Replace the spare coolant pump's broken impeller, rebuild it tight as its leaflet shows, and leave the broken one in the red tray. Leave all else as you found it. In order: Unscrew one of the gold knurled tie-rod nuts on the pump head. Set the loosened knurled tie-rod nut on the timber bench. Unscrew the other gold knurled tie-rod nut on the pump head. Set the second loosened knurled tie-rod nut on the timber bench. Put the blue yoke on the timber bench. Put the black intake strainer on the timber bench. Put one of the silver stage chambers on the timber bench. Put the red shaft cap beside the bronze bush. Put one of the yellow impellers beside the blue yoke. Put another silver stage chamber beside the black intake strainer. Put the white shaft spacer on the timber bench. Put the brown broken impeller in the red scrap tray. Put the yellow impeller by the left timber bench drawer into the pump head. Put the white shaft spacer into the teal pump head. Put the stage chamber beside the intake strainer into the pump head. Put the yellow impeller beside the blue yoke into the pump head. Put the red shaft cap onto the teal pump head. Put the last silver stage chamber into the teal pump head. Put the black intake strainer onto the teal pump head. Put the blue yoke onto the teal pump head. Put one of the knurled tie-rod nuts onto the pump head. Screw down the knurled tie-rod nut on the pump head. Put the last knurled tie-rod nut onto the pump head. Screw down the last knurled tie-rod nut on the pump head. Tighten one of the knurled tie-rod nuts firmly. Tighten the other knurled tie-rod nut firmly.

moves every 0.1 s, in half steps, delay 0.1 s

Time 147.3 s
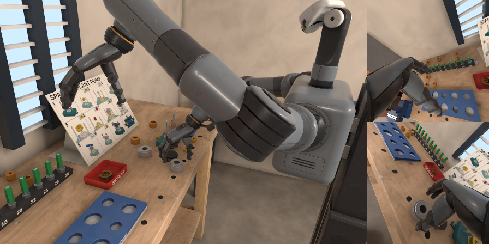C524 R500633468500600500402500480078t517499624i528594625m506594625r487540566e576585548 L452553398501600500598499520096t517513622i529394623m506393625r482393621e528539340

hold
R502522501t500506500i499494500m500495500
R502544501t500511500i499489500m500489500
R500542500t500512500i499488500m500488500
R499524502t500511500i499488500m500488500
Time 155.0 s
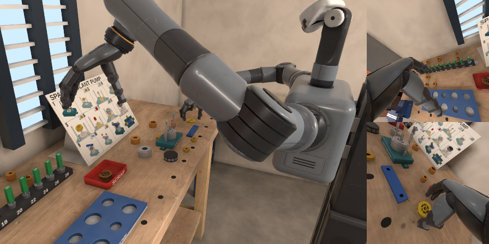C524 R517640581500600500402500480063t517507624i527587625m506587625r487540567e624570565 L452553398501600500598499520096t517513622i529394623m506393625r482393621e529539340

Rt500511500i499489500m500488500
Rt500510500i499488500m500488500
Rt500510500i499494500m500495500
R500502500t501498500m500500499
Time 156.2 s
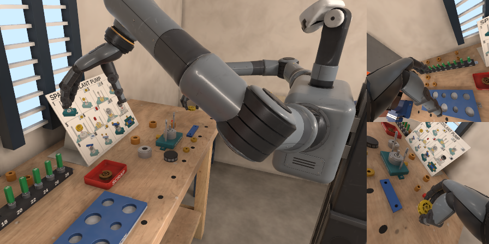C524 R516621578500600500402500480039t517517624i526572625m506572625r487540561e625564564 L452553398501600500598499520096t517513622i529394623m506393625r482393621e528539340

R470430434
R466450420t500511499m500495499r500501498e479488500
R461468411t501513498i500494499m500494499e472496501
R459482408t501511499i500495499r500501499e463502501
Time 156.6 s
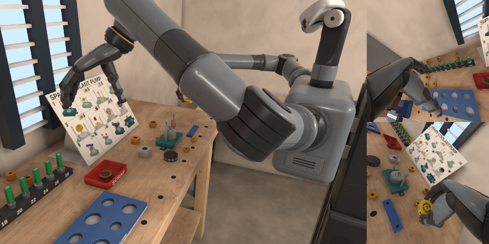C524 R509607563500600500402500480039t516517623i526572625m506572624r487541558e622560564 L452553398501600500598499520096t517513622i529394623m506393625r482393621e528539340

R457492407t502513498i500494499r500501499
R457498407t501511498i500495499r500501499
R460500406t501510498m500495498r500501499
R460502406t501510499
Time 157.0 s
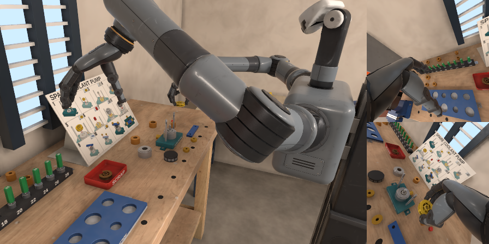C524 R501606545500600500402500480038t516517623i526572625m506572625r487542557e613562564 L452553398501600500598499520096t517513622i529394623m506393625r482393621e528539340

R461506409
R467532426m500495499
R475558446i500496499
R487564473t501512498i500495499
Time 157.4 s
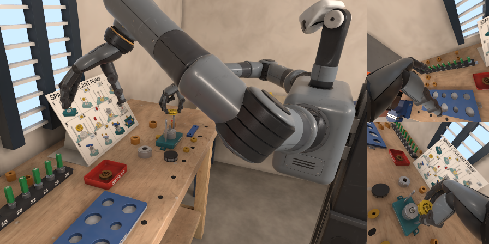C524 R492608527500600500402500480039t516517623i526572625m506572624r486543556e601567563 L452553398501600500598499520096t517513622i529394623m506393625r482393621e528539340

R498552492t501510499
R502530501
hold
hold
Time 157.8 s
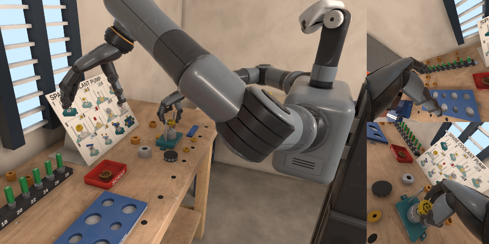C524 R491619523500600500402500480039t516517624i526572624m506572625r486543556e598572562 L452553398501600500598499520096t517513622i529394623m506393625r482393621e528539340

hold
R498508499
R498516499
R500518500
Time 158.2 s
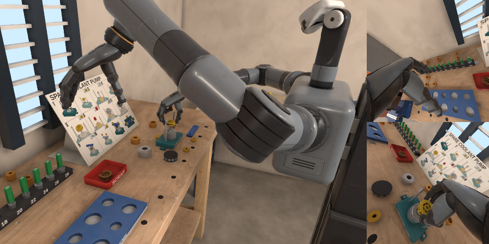C524 R490620523500600500402500480039t516517624i526572624m506572625r486543556e598573562 L452553398501600500598499520096t517513622i529394623m506393625r482393621e528539340

R500516500e500498500
Re500496500
R500502500
hold
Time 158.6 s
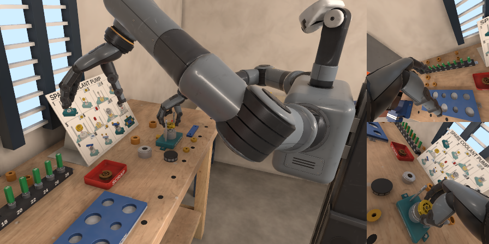C524 R490623523500600500402500480039t516517624i526572624m506572625r486543556e598573562 L452553398501600500598499520096t517513622i529394623m506393625r482393621e528539340

hold
R500510500
R500522500
R500524500
R500516500
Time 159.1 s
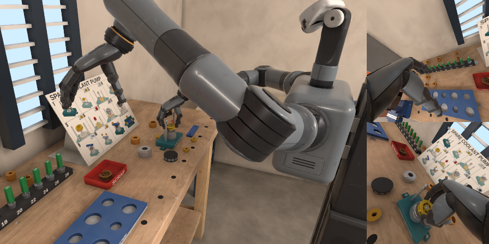C524 R490626523500600500402500480039t516517624i526572624m506572625r486543556e598574562 L452553398501600500598499520096t517513622i529394623m506393625r482393621e528539340

R500510500
hold
Rt501512498
Rt502513498m500494498
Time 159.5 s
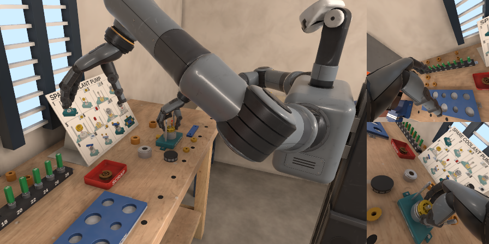C524 R490628523500600500402500480039t516517624i526572624m506572624r486543556e598575561 L452553398501600500598499520096t517513622i529394623m506393625r482393621e528539340

Rt501511499m500495499
R502502501t500503500i500499500m500498500
R502500501t500499500i500501500m500501500
R500500500t500499500i500501500m500501500
R500494500t500498500i500502500m500502500
R500472500t500498500i500503500m500503500
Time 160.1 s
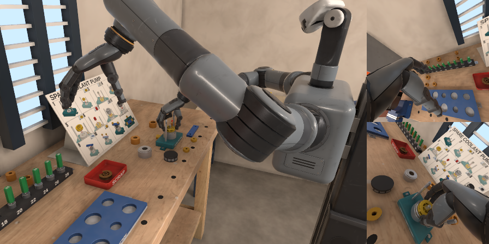C524 R490628523500600500402500480042t516515624i526573625m506574625r486543556e598575561 L452553398501600500598499520096t517513622i529394623m506393625r482393621e528539340

R502444501t500495500i501507500m500507500r500499502
R501420507t501496500i501507500m500507500r500499505
R502410517t501498500r500499505
R504432552t501500500r500499506
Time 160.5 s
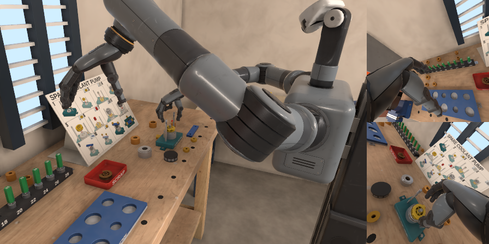C524 R490617523500600500402500480052t516511624i526579625m506580625r487542559e598571562 L452553398501600500598499520096t517513622i529394623m506393625r482393621e528539340

R507466585i500501500r500499505
R505488605r500499504e528484508
R506496608e525488504
R506500608r500500501e517490502
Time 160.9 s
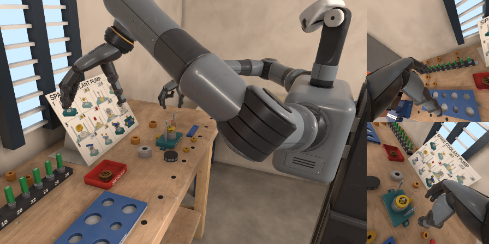C524 R492607542500600500402500480054t517511624i527581625m506582625r487540566e603566563 L452553398501600500598499520096t517513622i529394623m506393625r482393621e529538340

R507502606e508498502
R506506603
R506522599
R506552582
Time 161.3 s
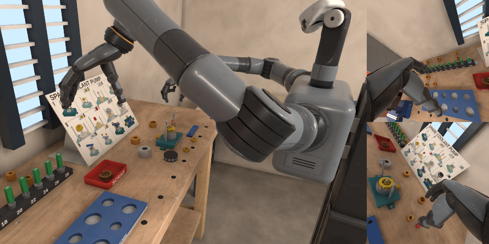C524 R493609565500600500402500480054t517511624i527581625m506582625r487540566e606565564 L452553398501600500598499520096t517513622i529394623m506393625r482393621e528539340

R503576563
R502594535
R499596511
R499582502e500526496
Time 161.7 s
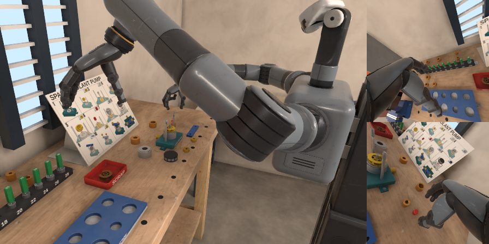C524 R494626576500600499402500480054t517511624i527581625m506582625r487540566e604572563 L452553398501600500598499520096t517513622i529394623m506393625r482393621e528539340

R500560500
R501530498
R501510498
hold
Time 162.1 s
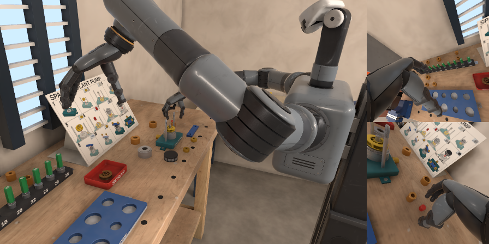C524 R494637576500600500402500480054t517511624i527581625m506582625r487540566e603576563 L452553398501600500598499520096t517513622i529394623m506393625r482393621e528539340

hold
R496520498t500506500i499494500m500494500
R495538497t500512500i499489500m500489500
R497530496t500512500i499488500m500488500
R498510499t500511500i499488500m500488500
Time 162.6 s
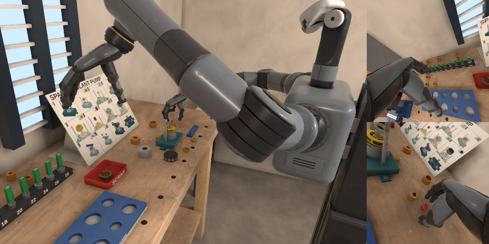C524 R493641576500600500402500480043t517516624i526576625m506576625r487540566e602578562 L452553398501600500598499520096t517513622i529394623m506393625r482393621e528539340

Rt500510500i499488500m500488500
Rt500510500i499489500m500489500
Rt500510500i499494500m500494500
Rt500501499i500497499m500498499
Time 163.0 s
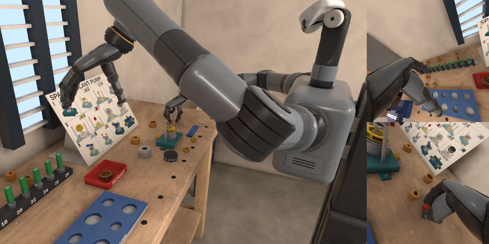C524 R493642576500600500402500480015t517530624i525561625m506561625r487540566e602579562 L452553398501600500598499520096t517513622i529394623m506393625r482393621e528539340

Rt501507497i500495498m500495497r500500499
Rt502513495i499492497m500492496r500500497
Rt502517494i499492497m500492496
R501496498i499492497m500492497r500500497
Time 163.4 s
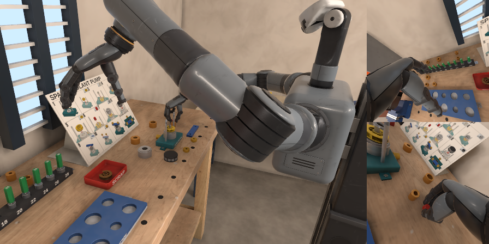C524 R493642576500600500402500480009t517532623i524558624m506558624r487540565e602579562 L452553398501600500598499520096t517513622i529394623m506393625r482393621e528539340

R501478498r500500497
R500456500r500500497
R500428500r500500497
R502410496
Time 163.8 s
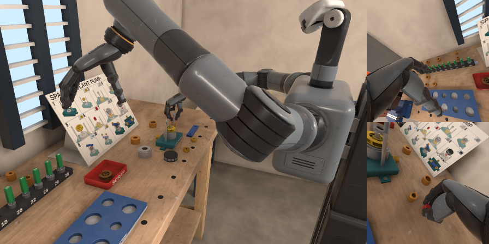C524 R493637576500600500402500480008t517533622i524558624m506558624r487540561e602577562 L452553398501600500598499520096t517513622i529394623m506393625r482393621e528539340

R500400487r500501497e506456506
R501404473
R498416449
R498434428i499492497r500501499
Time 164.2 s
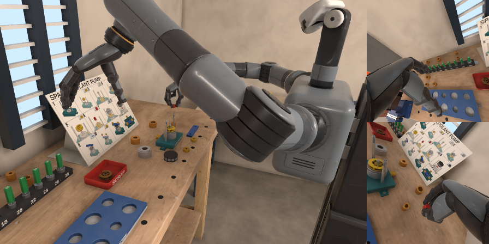C524 R493617573500600500402500480008t517533622i524558624m506558624r487541558e604569563 L452553398501600500598499520096t517513622i529394623m506393625r482393621e528539340

R497460412
R496478402
R496492398
R496498398e488498498
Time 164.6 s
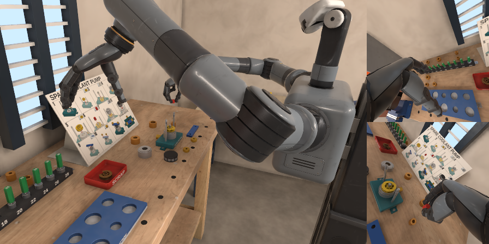C524 R492607555500600500402500480008t517533622i524558624m506558624r487542557e605565564 L452553398501600500598499520096t517513622i529394623m506393625r482393621e528539340

R497502396e486496497
R498506399
R497526412
R497546430
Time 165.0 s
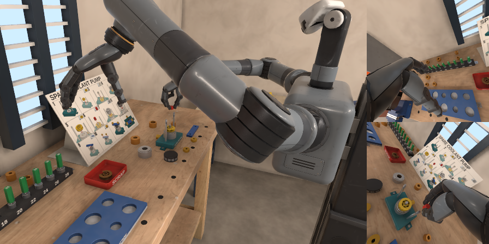C524 R491607533500600500402500480008t517533622i524558624m506558624r487542557e602565563 L452553398501600500598499520096t517513622i529394623m506393625r482393621e528539340

R498556461t500514495m500491496r500501499
R500550487
R502530501
hold
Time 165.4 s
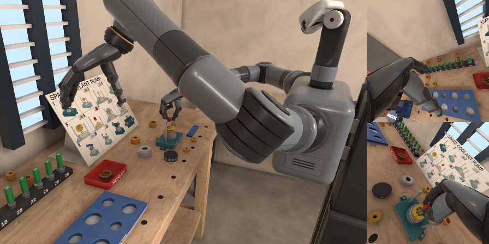C524 R491618523500600500402500480008t517533622i524557624m506558624r486543556e599571562 L452553398501600500598499520096t517513622i529394623m506393625r482393621e528539340

hold
hold
R498508499
R496516500
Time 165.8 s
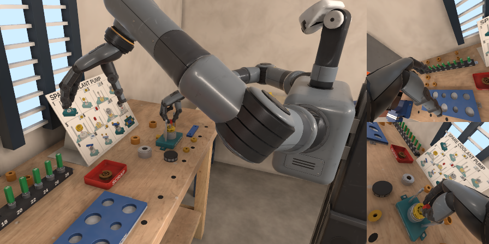C524 R491619523500600500402500480008t516533622i524557624m506558624r486543556e599571562 L452553398501600500598499520096t517513622i529394623m506393625r482393621e528539340

R497520501
R500518500
R501518498
R500520500
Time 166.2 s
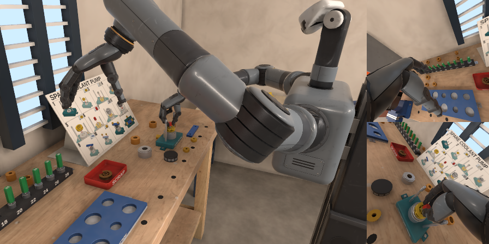C524 R490622523500600500402500480008t516533622i524557624m506558624r486543556e598573562 L452553398501600500598499520096t517513622i529394623m506393625r482393621e528539340

R498518499
R500520500t502515496
R499520502
hold
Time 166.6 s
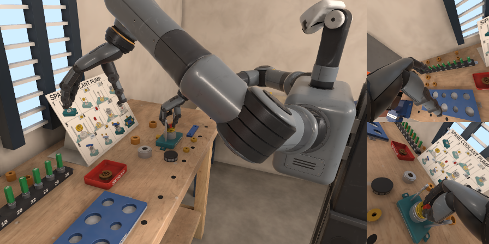C524 R490625523499600500402499480007t516532622i524556623m506557623r486543556e598574562 L452553398501600500598500520096t517513622i529394623m506393625r482393621e528539340

R499510502
R499502502
R499496502
R500490500
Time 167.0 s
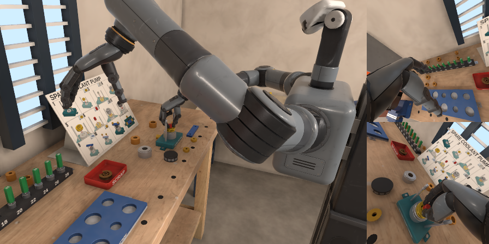C524 R491625523499600500402499480008t516532623i524556623m506557624r486543556e598574562 L452553398501600500598499520096t517513622i529394623m506393625r482393621e528539340

R500488500
hold
hold
hold
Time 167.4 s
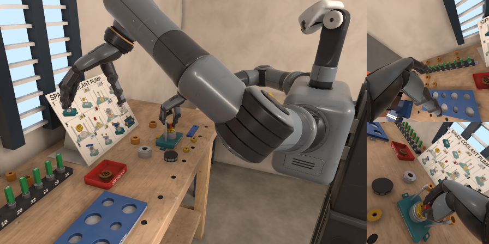C524 R491624523500600500402500480009t517532623i524557624m506557624r486543556e598574562 L452553398501600500598499520096t517513622i529394623m506393625r482393621e528539340

Rt501509498i500497499m500496498
R499490502t500501500i500499500m500499500
R500490500t500499500i500501500m500501500
R500492500t500499500i500501500m500502500
Rt500499499i500502499m500503499
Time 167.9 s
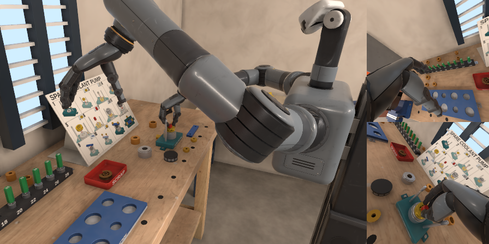C524 R490622523499600500402499480012t517529624i524558624m506558624r486543556e598573562 L452553398501600500598499520096t517513622i529394623m506393625r482393621e528539340

R502496501t500498500i500503500m500503500
R503476499t500493499i501510500m500510500r500498504
R499452497t500488500i501515501m500515501r500497506
R487436482t500484500i502519501m500518500r500498507e478468495
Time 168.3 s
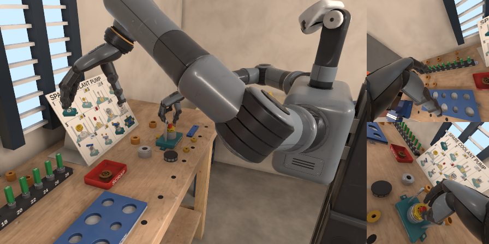C524 R490619523500600500402500480023t517525623i525565624m506566624r487542558e598572562 L452553398501600500598499520096t517513622i529394623m506393625r482393621e528539340

R472434463t500482500i502519500m500518500r500499506
R455456440t500482500i502518500m500518500r500500504
R442484426t500487500i501513500m500514500r500500503
R437504419t500493500m500508500
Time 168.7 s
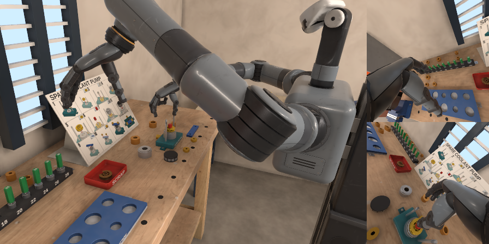C524 R485608516500600500402500480064t517506623i527586625m506586625r487540565e590568559 L452553398501600500598499520096t517513622i529394623m506393625r482393621e528539340

R439516420t500498500i500503500
R446536428
R453558439
R466580457e466536466
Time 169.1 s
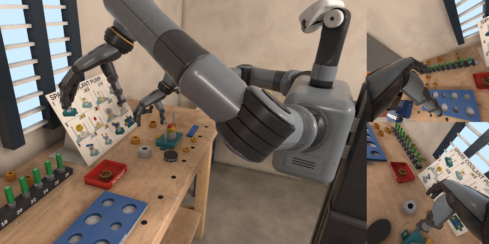C524 R470613497501600500402501480078t517499623i528594625m506594625r487540567e573571549 L452553398501600500598499520096t517513622i529394623m506393625r482393621e528539340

R479592475e483538477
R491580491
R498560499
R502532501
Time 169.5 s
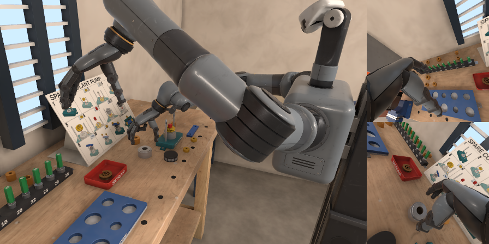C524 R466630492500600500402500480078t517500624i528594625m506594625r487540567e568578543 L452553398501600500598499520096t517513622i529394623m506393625r482393621e528539340

hold
hold
hold
R500524500t500503500i500498500m500497500
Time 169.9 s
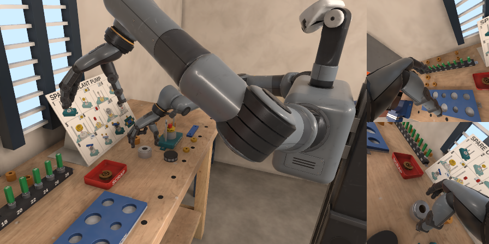C524 R466632492500600500402500480078t517500624i528594625m506594625r487540567e568581543 L452553398501600500598499520096t517513622i529394623m506393625r482393621e528539340

R501546498t500509500i499492500m500492500
R501544498t500512500i499488500m500488500
R500526500t500512500i499489500m500488500
R500512500t500511500i499489500m500489500
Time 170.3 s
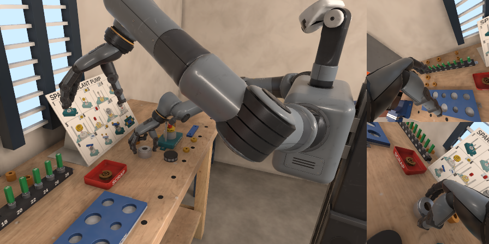C524 R466640492500600500402500480058t517509624i527584625m506584625r487540567e569584542 L452553398501600500598499520096t517513622i529394623m506393625r482393621e528539340

Rt500502500i500500499m500500499
Rt501508500i500498500m500499499r500500498
R502496501t502516498i500494499m500496498r500500497
R500478500t501516498m500494499r500500497
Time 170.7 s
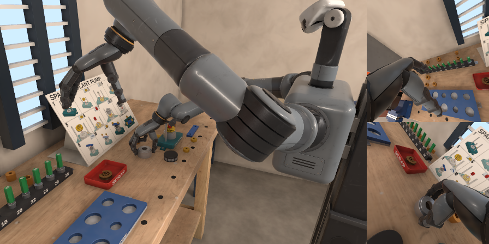C524 R466641492500600500402500480053t516512624i527582624m506581624r487540566e569585542 L452553398501600500598499520096t517513622i529394623m506393625r482393621e528539340

R500454500t501518497i499488499m500490498r500500497
R504426502r500500497e500458513
R506404506r500500497
R511394513m500491499r500500497
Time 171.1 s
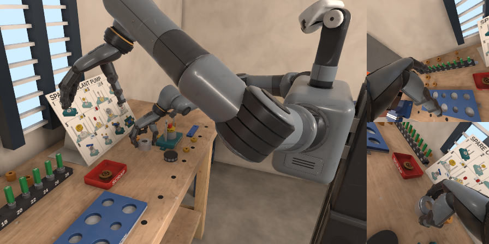C524 R467629492500600500402500480050t516514623i527581625m506580624r487540561e569580544 L452553398501600500598499520096t517513622i529394623m506393625r482393621e528539340

R518396521
R527404535t502519498r500501497
R537416549
R549444565
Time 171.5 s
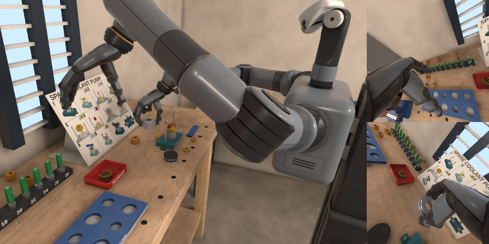C524 R471608498499600500402499480050t516513624i527581625m506579625r487541558e572571548 L452553398501600500598499520096t517513622i529394623m506393625r482393621e528539340

R558468579t502519497r500501499e568478546
R563488586e579482547
R564504584
R552536569
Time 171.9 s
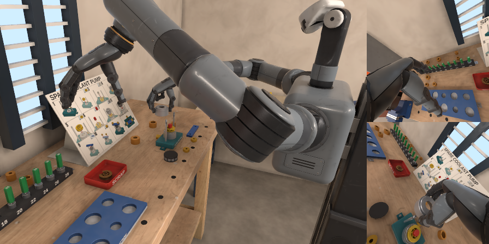C524 R482602512499600500402499480050t516513624i527581625m506579625r487542557e587566558 L452553398501600500598499520096t517513622i529394623m506393625r482393621e528539340

R535560548
R518566526
R505556507
R501532498
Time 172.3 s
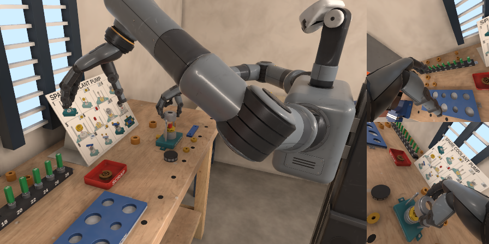C524 R490614524500600500402500480050t516513624i527581625m506579625r487542557e598569562 L452553398501600500598499520096t517513622i529394623m506393625r482393621e528539340

R501510498
hold
hold
R504512502
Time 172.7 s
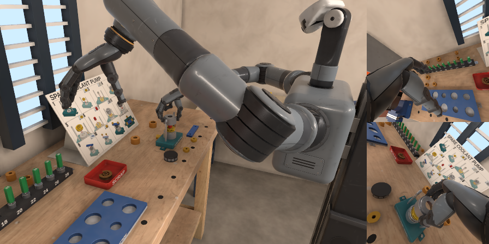C524 R490617523500600500402500480050t516513624i527581625m506579625r487542557e598571562 L452553398501600500598499520096t517513622i529394623m506393625r482393621e528539340

R504526505
R504532502
R502528501
R500522500
